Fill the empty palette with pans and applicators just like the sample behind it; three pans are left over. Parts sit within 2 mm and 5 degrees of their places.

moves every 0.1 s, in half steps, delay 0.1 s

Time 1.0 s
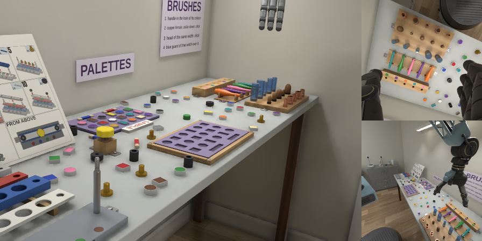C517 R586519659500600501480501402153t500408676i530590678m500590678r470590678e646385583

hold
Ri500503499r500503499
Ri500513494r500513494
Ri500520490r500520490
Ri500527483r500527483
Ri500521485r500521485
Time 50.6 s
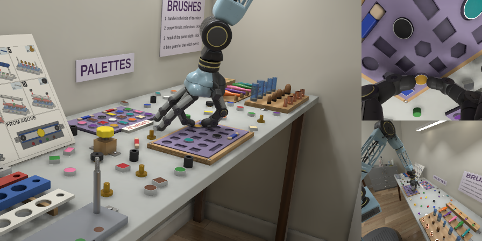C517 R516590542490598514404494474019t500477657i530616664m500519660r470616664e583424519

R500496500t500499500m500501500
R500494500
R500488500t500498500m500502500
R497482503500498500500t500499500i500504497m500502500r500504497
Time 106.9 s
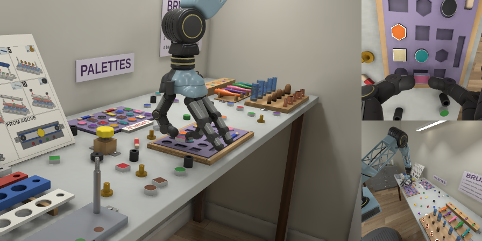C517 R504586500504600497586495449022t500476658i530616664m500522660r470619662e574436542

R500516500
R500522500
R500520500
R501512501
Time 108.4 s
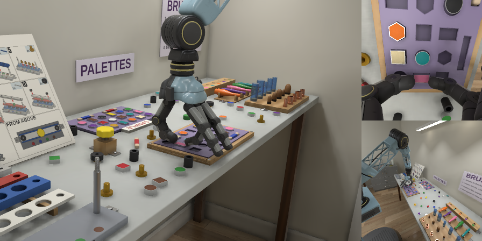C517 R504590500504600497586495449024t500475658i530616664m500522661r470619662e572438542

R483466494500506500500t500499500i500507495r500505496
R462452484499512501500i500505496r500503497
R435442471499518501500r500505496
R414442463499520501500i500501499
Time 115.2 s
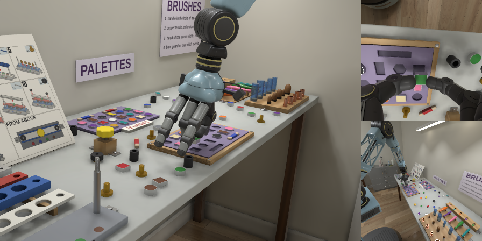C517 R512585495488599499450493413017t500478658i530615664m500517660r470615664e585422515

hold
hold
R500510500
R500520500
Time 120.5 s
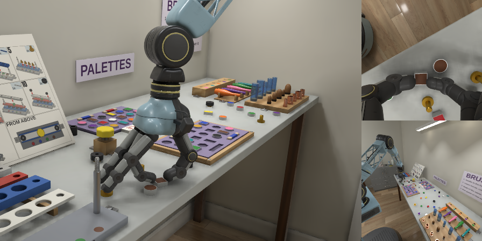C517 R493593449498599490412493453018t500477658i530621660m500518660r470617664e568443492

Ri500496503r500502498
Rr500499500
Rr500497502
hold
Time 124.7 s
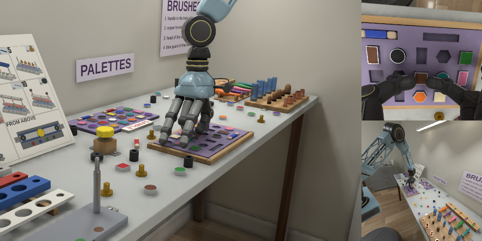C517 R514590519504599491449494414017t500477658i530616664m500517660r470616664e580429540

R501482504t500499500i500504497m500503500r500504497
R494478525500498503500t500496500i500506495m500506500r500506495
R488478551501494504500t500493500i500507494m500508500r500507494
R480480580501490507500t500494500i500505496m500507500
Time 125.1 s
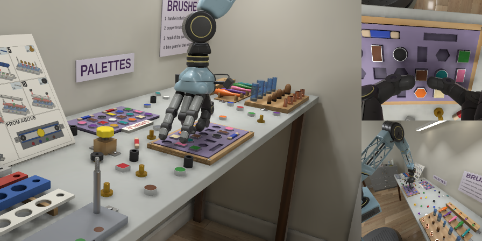C517 R514587520503600491450494414022t500476658i530619662m500521660r470619662e582427541

R476482599503490509500i500503497r500504497
R473484610503490511500i500502499
R473486610503488511500
R474490609503488511500
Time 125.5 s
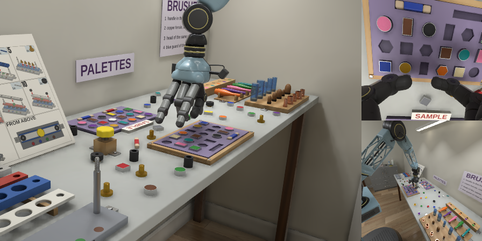C517 R509583539498600492456492411034t500470658i530624657m500527660r470625657e586427550

R473492607503488511500
R474494609503488511500
R473494610501488513500
R474496609500488511500
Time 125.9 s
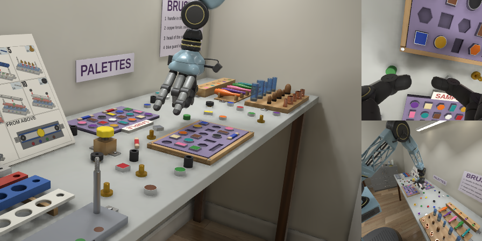C517 R504581561491599494465491407035t500470658i530625657m500528660r470625657e590429562

R474498609500488511500
R473500610503488511500
R473500610501488513500
R474502609500488511500
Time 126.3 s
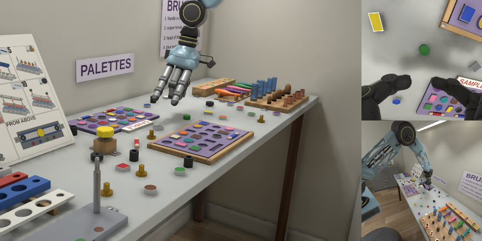C517 R499581583484599493474489404035t500469658i530625657m500528660r470625657e594434576

R473502610500488511500
R472502609501488513500
R473504607501488513500
R474506609498488513500
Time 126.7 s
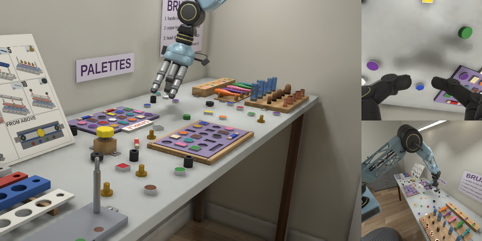C517 R493581605478597491483488402035t500469658i530625657m500528660r470625657e597443591

R473508610498488513500
R473508610498488513500
R473510610500488511500
R472512609498488513500
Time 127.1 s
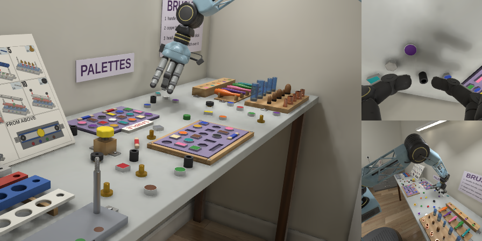C517 R488582627472595488493486401035t500469658i530625657m500528660r470625657e601455605

R473516604498488513500
R479516590500490511500
R484514566500492508500
R490508535
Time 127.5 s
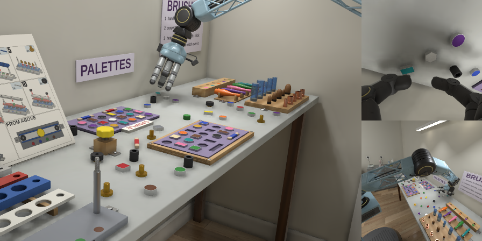C517 R483585648466593484503484401035t500469658i530625657m500528660r470625657e602472615

hold
hold
hold
hold
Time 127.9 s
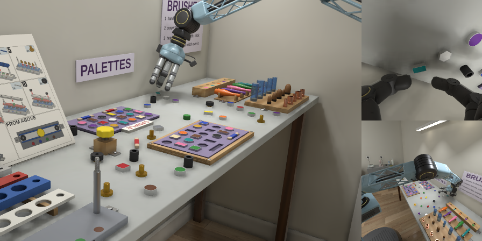C517 R482586652465592484505484401035t500469658i530625657m500528660r470625657e602477617

R500520500
R500538500
R500544500500498500500
R499528499
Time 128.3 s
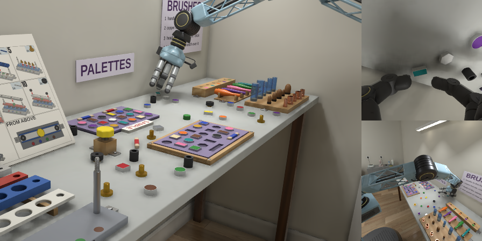C517 R482590653465592484505484401035t500469658i530625657m500528660r470625657e602479618

R499512499
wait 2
Rt500502501m500498500
Rt500506501m500495500
Rm500495500
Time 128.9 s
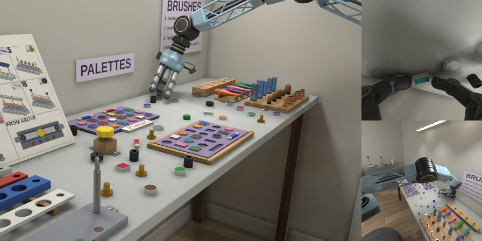C517 R482593653464592484505485401034t500470657i530625657m500527660r470625657e601481618

Rm500495500
Rt500502500m500495500
Rt500498500i500499501m500498499r500499501
Ri500497503r500497502
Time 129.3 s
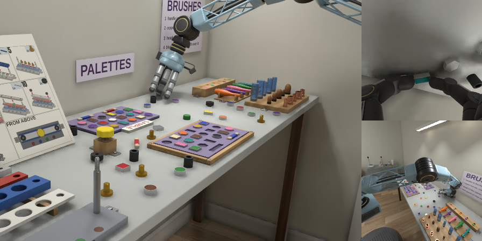C517 R482593653464592484506485401025t500475658i530625657m500523661r470625657e601481618

Rr500496503
Rt500501500i500497503m500497499r500497503
Rt500501500r500495504
Ri500498502r500495504
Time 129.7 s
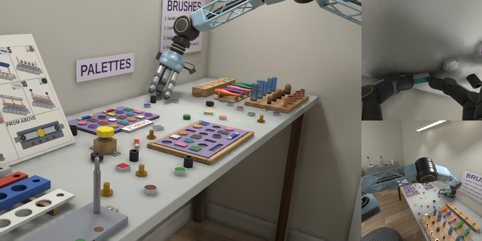C517 R482594652465592484506485401025t500474657i530622660m500522660r470621660e601481618

hold
hold
Rr500499501
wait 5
R500498500
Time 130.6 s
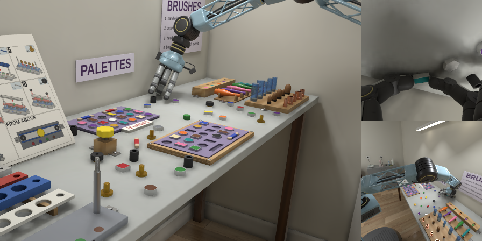C517 R482594652465592484506485401025t500474657i530620662m500522660r470616664e601481618

R500494500
R500488500
R501484496500502500500
R504482482500510500500t500501500m500498500
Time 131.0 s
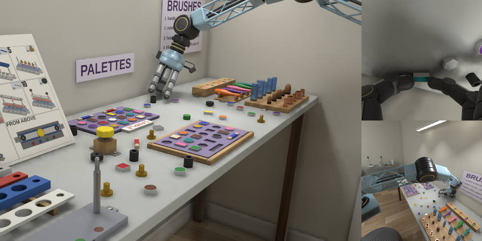C517 R482592653465592484505485401023t500475657i530619662m500521660r470616664e601481618

R509482463500520500500
R515480441500530500500
R519480428501536499500t500502499m500498499
R522482420501538499500
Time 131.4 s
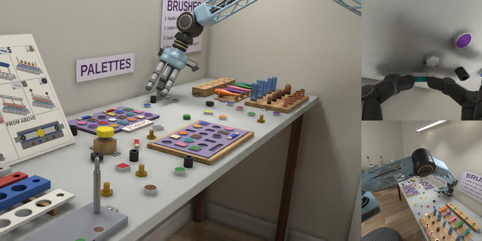C517 R484589644462592489490484402023t500475658i530620662m500520660r470616664e603470615

R521484418501538499500
R522488420501540499500t500502500e472410411
R521488421501540499500e463416399
R520490420501540499500e459424392
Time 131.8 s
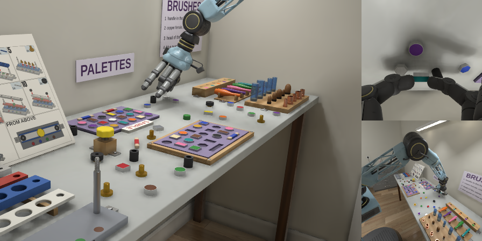C517 R488586628461592501463485408022t500475658i530620662m500520660r470616664e600451600

R521490421501538499500e459434392
R519492422501538499500e463444393
R519492422500538497500e465454392
R518494427500536497500e466462393
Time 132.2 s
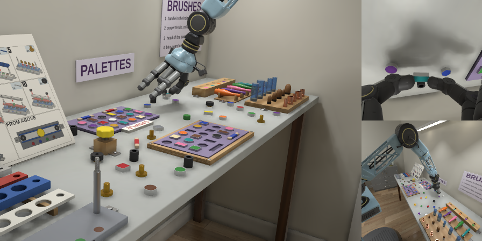C517 R492584613462592512440485421022t500475658i530620662m500520660r470616664e593437579

R517494431501534496500e466468393
R516496434503532497500e468474395
R515496432501532499500e470480395
R515498432501534499500e473484398
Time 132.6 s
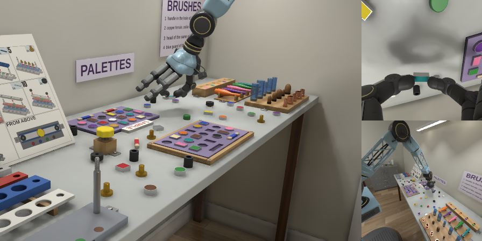C517 R495583599467592521423486438022t500475658i530620662m500520660r470616664e586430559

R515498432501534499500e477488399
R517498431500534497500e480490402
R518498427500536497500e484494404
R518498424503540497500e487496409
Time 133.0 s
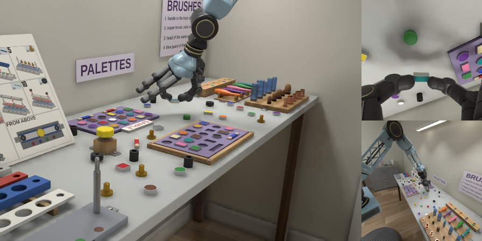C517 R498582585473592527411486458022t500475658i530620662m500520660r470616664e582427539

R518500421503540497500e489500411
R517500422501540499500e490502409
R518500421500540497500e491504411
R518502421500540497500
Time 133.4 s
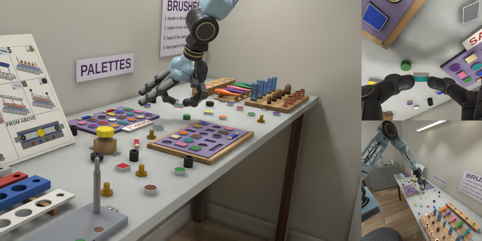C517 R502582570482592534402487484022t500475658i530620662m500520660r470616664e580427521

R518502421500540497500
R518504421501540499500
R518506421500538497500
R518508421500538497500
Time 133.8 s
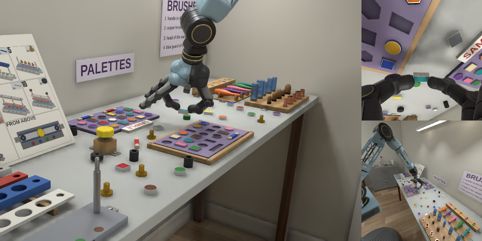C517 R506583554493592538401487512022t500475658i530620662m500520660r470616664e579428505

R517508422499540499500
R518510424499540499500
R515512435499534499500
R511512451500526497500
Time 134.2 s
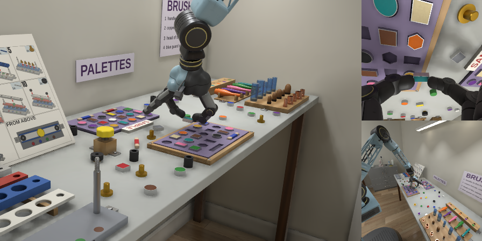C517 R509585538504593537408488538022t500475658i530620662m500520660r470616664e578431494

R507506470501514499500
R504502487500506500500
R501500499
hold
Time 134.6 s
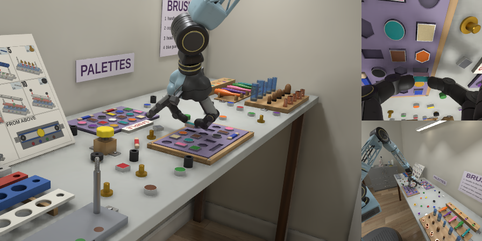C517 R511586533508593537412488547022t500475658i530620662m500520660r470616664e578433489

hold
R500508503
R501514504
R501518504
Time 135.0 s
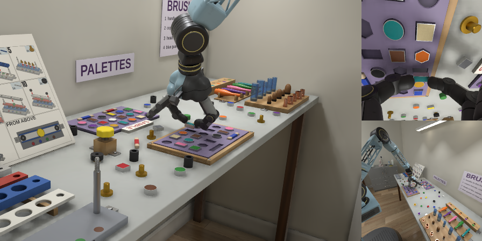C517 R511587533508593537412489547022t500475658i530620662m500520660r470616664e577433489

R501516501
R500512500
R500508500
hold
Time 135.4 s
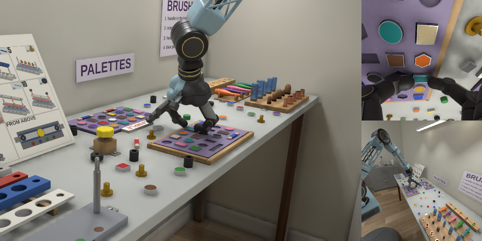C517 R511590533508593537412489547022t500475658i530620662m500521660r470616664e575435489

hold
Rm500498499
Rt500501500m500499500
R499498501t500499500m500501500
R499496501
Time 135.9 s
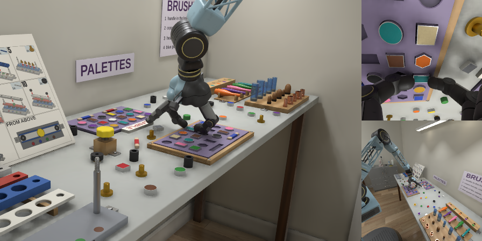C517 R511590533508593537412489547023t500475658i530620662m500521660r470616664e575435489

R500488500t500498500m500502500
R501482504t500500499m500500499
R498474527497508500500t500499500i500501499m500502500r500502498
R492474555494518503500t500501500i500503497m500501500r500505496
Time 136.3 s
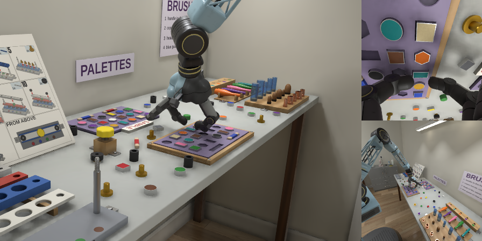C517 R511587534508593537412489547025t500474658i530620662m500522660r470616664e576434490

R486474586490526504500i500504496r500507494
R486478606489532505500r500506495
R486480617490534507500i500503498r500504496
R484486619489534508500
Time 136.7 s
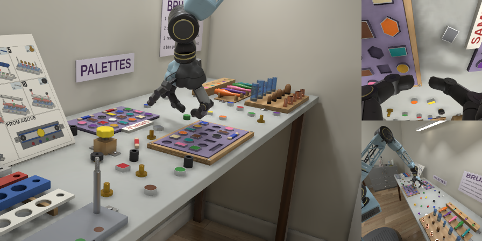C517 R508582551511595529423490563025t500475658i530623658m500523660r470623659e575432502

R484490616489534508500r500502499
R484494619490536510500
R484496619493534510500
R484498619493534510500
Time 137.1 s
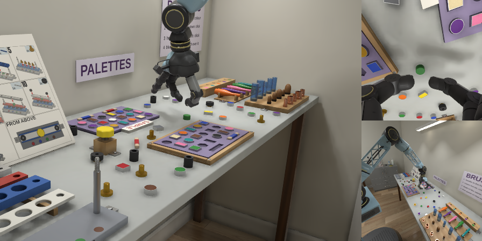C517 R506581575511597519442491581025t500475658i530624657m500523660r470625657e572434519

R484502619491534511500
R487506619493534513500
R486508617494534514500
R484510616496534513500
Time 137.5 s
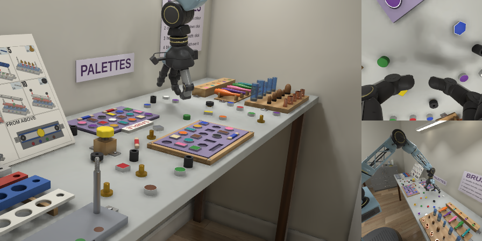C517 R503581599508599512463492593025t500475658i530624657m500523660r470625657e570439536

R484514616496534513500
R486518612496534513500
R489518595497528511500
R493518571498520510500
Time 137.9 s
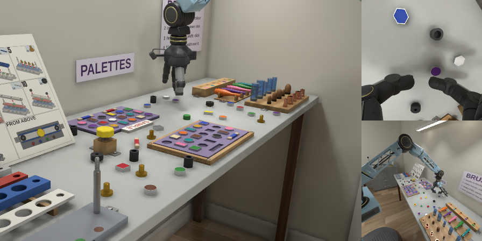C517 R500584622502600507487494599025t500475658i530624657m500523660r470625657e568447552

R497510537500510506500
R498502513
hold
R499500499501500501500
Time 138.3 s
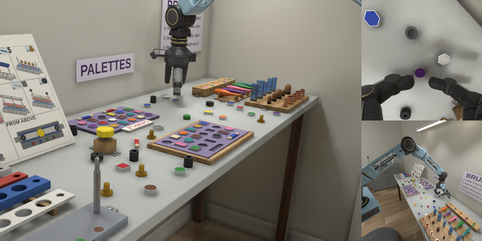C517 R499586629500600506493494600025t500475658i530624657m500523660r470625657e568451558

hold
hold
R501518499
R501534499
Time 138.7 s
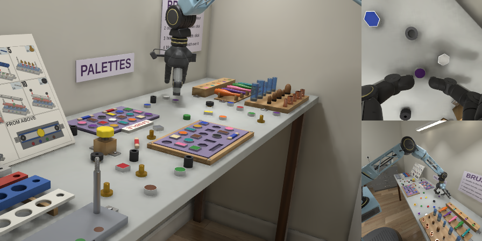C517 R499586629499600507494493600025t500475658i530624657m500523660r470625657e568450558

R503540500
R500528500
R500512500
R500504500
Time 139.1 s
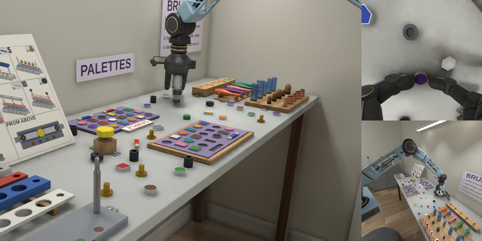C517 R499593628499600506493493600025t500475658i530624657m500523660r470625657e566454559

hold
Rt500504500m500497500
Rt500505500m500495500
Rm500495500
Rt500504500m500495500
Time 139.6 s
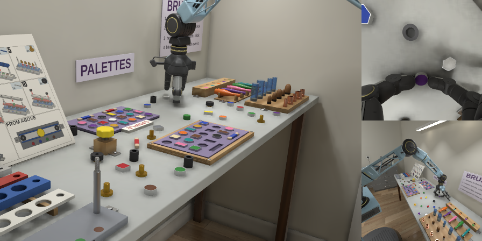C517 R499593628499600507493493600020t500477658i530624657m500520660r470625657e566454559

Rt500500499i500499501m500498499r500498502
Ri500497503r500496504
hold
Ri500497503
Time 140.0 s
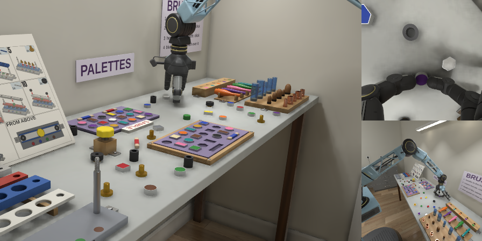C517 R499593628499600507493493600019t500478658i530624658m500519660r470623658e566454559

hold
hold
R500496500
R500494500i500500499r500498501
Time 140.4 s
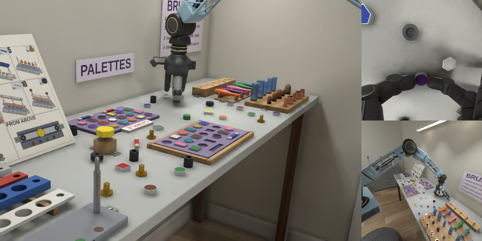C517 R499593628499600507493493600019t500477658i530619662m500519660r470621660e566454559

R500488500
R499484496500502500500t500501500i500501499m500498499r500498502
R499480473500504500500r500497503
R498478443500508500500
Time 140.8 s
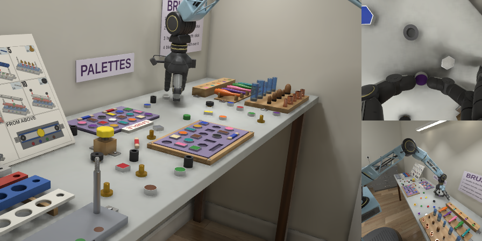C517 R499591628499600507494493600019t500477658i530615665m500519660r470619662e566453559

R497476411500512500500r500501499
R497476391501516499500
R499478381501516499500
R497482380499516499500
